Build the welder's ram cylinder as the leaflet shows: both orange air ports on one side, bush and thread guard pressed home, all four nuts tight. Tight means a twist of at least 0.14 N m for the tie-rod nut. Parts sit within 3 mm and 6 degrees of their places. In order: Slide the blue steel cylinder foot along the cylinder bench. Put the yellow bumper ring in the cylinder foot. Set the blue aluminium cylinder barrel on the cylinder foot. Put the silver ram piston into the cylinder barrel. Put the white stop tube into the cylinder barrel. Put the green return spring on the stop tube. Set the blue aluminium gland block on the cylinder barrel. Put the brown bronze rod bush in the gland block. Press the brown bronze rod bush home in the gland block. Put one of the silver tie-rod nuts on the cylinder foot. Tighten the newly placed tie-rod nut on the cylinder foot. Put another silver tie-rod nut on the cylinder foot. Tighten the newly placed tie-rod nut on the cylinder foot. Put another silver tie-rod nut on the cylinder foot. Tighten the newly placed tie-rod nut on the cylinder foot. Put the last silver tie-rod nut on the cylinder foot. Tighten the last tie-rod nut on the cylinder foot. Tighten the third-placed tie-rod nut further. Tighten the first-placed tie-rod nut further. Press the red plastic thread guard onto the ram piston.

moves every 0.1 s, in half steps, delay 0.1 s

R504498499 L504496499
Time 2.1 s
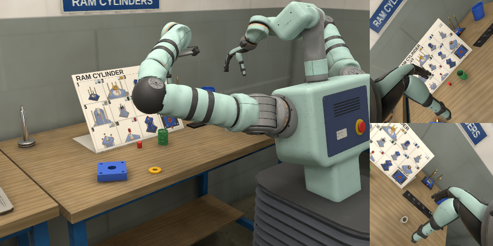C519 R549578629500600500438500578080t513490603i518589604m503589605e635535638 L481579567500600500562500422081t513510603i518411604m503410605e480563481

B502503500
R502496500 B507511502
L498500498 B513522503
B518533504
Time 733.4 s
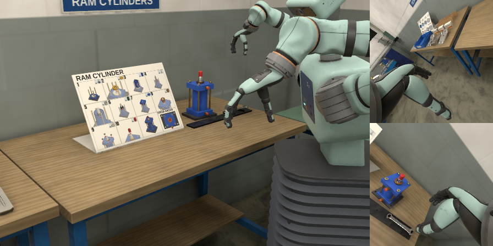C519 R561568689500600500440500580060t513503604i518575606m503576606e644551675 L536567447500600500596500527081t513510603i518411604m503410605e630527435

hold
hold
hold
hold
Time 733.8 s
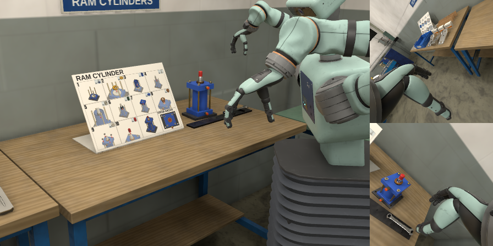C519 R561568689500600500440500580060t513503604i518575606m503576606e644551675 L536567447500600500596500527081t513510603i518411604m503410605e630527435

hold
hold
hold
hold
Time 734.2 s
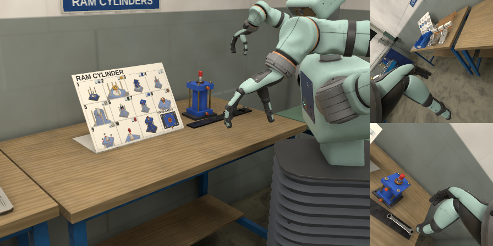C519 R561568689500600500440500580060t513503604i518575606m503576606e644551675 L536567447500600500596500527081t513510603i518411604m503410605e630527435

done
